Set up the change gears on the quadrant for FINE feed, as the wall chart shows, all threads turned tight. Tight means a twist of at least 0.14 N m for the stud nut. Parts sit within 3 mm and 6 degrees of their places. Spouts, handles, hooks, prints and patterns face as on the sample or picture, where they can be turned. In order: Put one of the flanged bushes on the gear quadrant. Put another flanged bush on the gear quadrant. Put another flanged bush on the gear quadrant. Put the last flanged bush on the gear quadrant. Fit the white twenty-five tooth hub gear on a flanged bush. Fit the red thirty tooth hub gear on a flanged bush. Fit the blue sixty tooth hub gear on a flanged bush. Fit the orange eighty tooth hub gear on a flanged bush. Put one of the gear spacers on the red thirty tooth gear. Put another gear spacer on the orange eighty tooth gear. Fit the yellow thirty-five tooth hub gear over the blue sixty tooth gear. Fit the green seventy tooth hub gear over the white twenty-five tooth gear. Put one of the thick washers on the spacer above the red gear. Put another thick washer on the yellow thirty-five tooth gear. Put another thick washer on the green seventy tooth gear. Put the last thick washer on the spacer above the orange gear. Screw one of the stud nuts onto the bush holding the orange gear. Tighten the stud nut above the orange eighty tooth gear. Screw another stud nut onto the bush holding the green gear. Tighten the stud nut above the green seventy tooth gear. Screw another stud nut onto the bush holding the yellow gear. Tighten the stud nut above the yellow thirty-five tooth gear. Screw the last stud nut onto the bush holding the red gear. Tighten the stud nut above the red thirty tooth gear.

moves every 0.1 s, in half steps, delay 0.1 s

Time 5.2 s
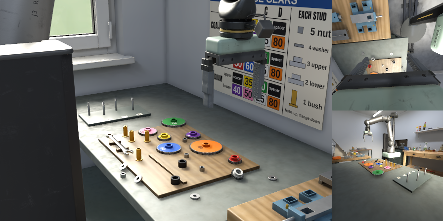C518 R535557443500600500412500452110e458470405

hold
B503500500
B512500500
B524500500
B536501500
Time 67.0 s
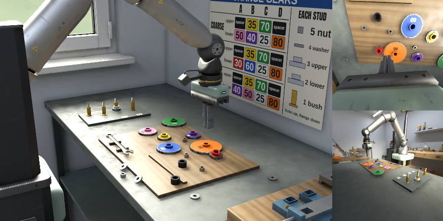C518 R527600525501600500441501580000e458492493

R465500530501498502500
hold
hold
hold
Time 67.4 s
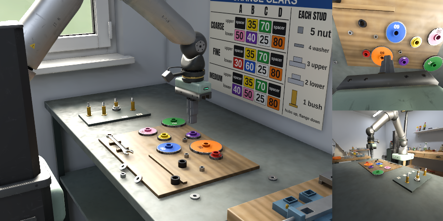C518 R521600531500600500440500580000e456491494

R504488494500500500538
R513476486
R533476466
R552488448
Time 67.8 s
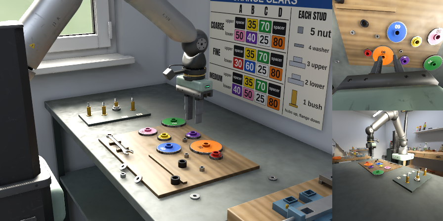C518 R523597529500600500439500580038e456490492

R557510441
R554532444
R541556459
R524566475
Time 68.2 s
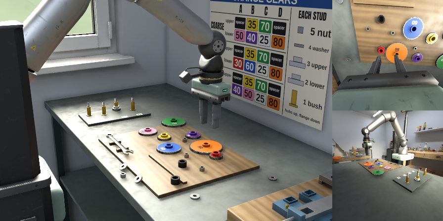C518 R535601517500600500440500580038e464495489

R511556489
R502538495
R500518500
R500506500
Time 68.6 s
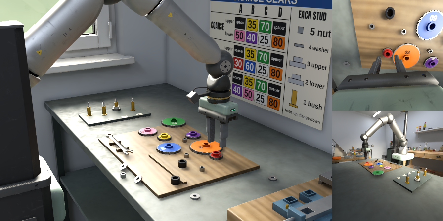C518 R537612514500600500440500580038e468499490

hold
hold
R500512500
R498524501
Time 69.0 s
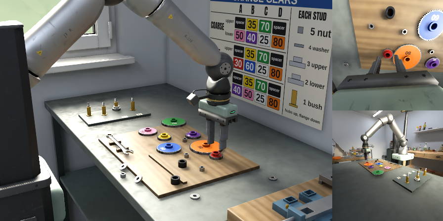C518 R537613514500600500440500580038e469500490

R498528501
R500524500
R500516500
R500510500
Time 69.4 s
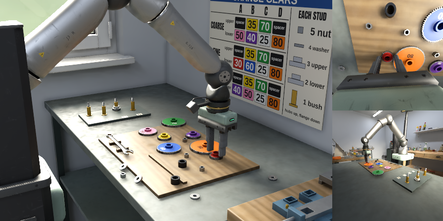C518 R537618514500600500440500580038e471502491

hold
hold
R500500500500500500462
hold
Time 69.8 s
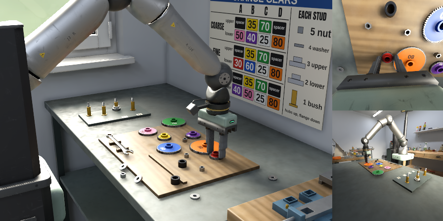C518 R537619514500600500440500580024e471503491

hold
hold
R500496500
R500482500
R498466501
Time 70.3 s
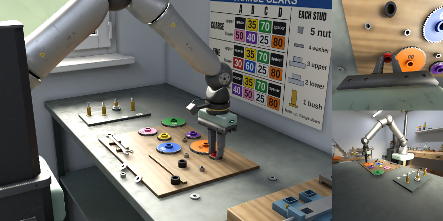C518 R537618514500600500440500580022e470502491

R492446508
R481434517
R458440535500498500500
R438454553
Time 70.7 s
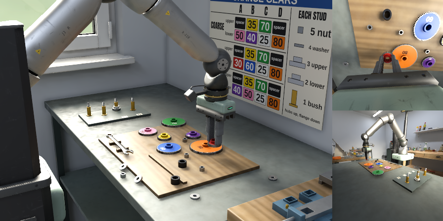C518 R534606517500600500439500580022e463494491

R424472567498498501500
R421486569498496501500
R421494569500496500500e461482516
R421496569500496500500
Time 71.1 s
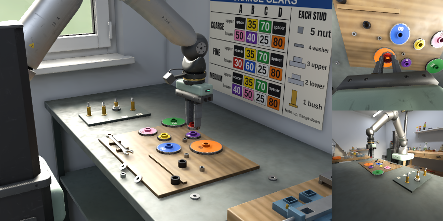C518 R517601532500600499437501578022e452489495

R420500571501496502500
R420500571
R421500569500496500500
R421500569
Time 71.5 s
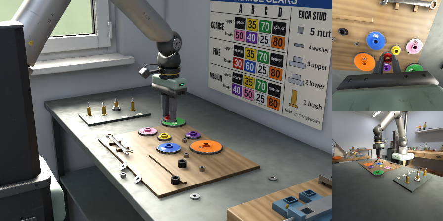C518 R499600547500600500436500577022e444487501

R420500571500496500500
R421500569
R419500569501496502500
R420500571501496502500
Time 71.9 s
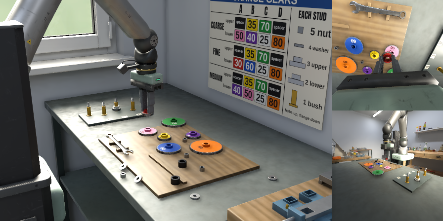C518 R481601563500600500434500575022e436487507

R421500571500496500500
R421500569
R421498569502496499500
R421498571
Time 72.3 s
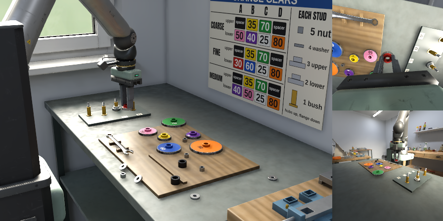C518 R463601578500600500432500573022e428489514

R420500571500496500500e476518534
R421502569
R421502569501496502500
R421502569
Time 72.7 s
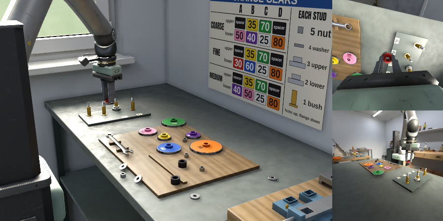C518 R445601594500600500430500571022e422494522

R425504565500496500500
R434506559
R451510543
R472510525
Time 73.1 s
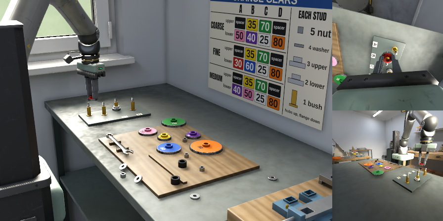C518 R430602608500600500428500569022e416500530

R488506512
hold
hold
hold
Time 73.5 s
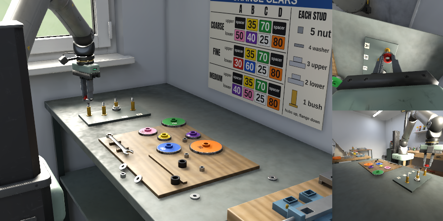C518 R427603610500600500428500569022e415501531

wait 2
R500502500
R499506498
R499510498
R500510500
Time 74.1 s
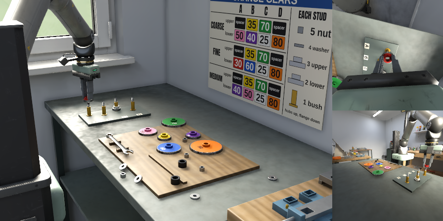C518 R427604610500600500428500569022e415502532

R500510500
R500510500
R500510500
R500510500
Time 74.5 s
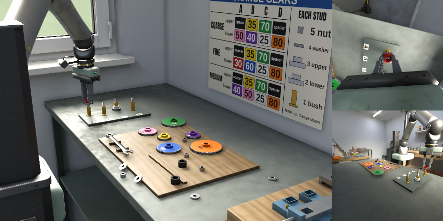C518 R427607610500600500428500569022e415503532

R500510500
R500512500
R500512500
R500510500
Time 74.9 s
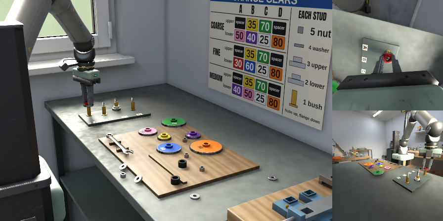C518 R427609610500600500428500569022e416504533

R500510500
R500512500
R500512500
R500510500
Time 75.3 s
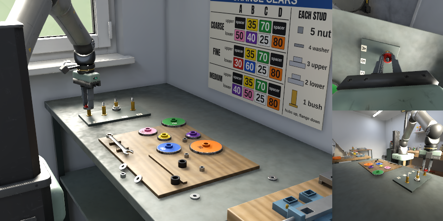C518 R427612610500600500428500569022e416505534

R500510500
R500510500
R500510500
R500510500
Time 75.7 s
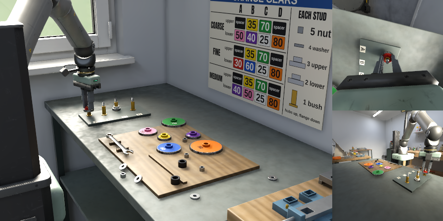C518 R427614610500600500428500569022e416506535

R500512500
R500512500
R500510500
R500508500
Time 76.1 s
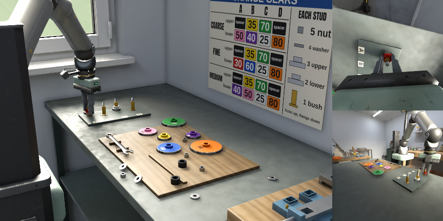C518 R427617610500600500428500569022e416507536

R500506500
hold
hold
R500500500500500500511
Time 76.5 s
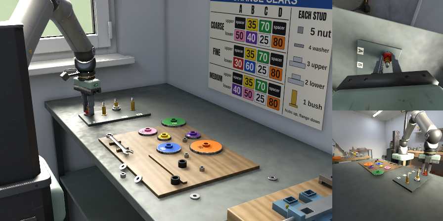C518 R427618610500600500428500569022e416508536

hold
hold
hold
R500498500
R500484500
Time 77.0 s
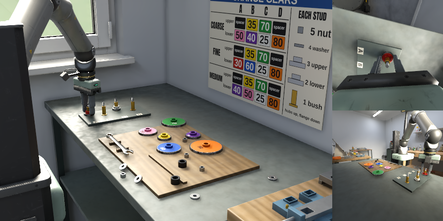C518 R427617610500600500428500569033e416508536

R500468500
R502450499
R503440497500500500505
R514444483
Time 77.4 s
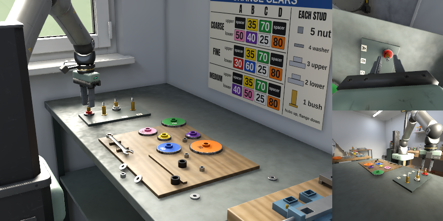C518 R427607610500600500428500569038e415503532

R532458467
R552474448
R564488431
R572496424e536464452
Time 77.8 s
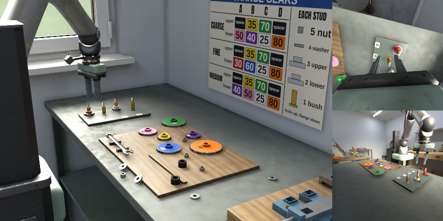C518 R438601599500600500428500569038e419494524

R572498424
R574500423
R571500422
R573500421
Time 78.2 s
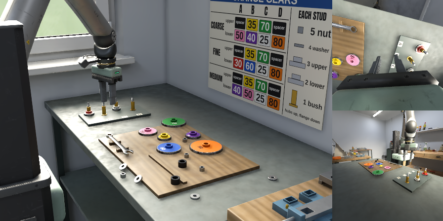C518 R454601581500600500428500569038e426488514

R574500423
R574500423
R572500424
R571500422
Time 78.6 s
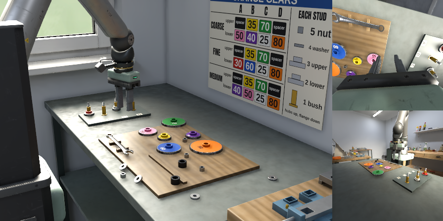C518 R470601564500600500428500569038e432484505

R574500423
R574502423
R572506424
R572510424
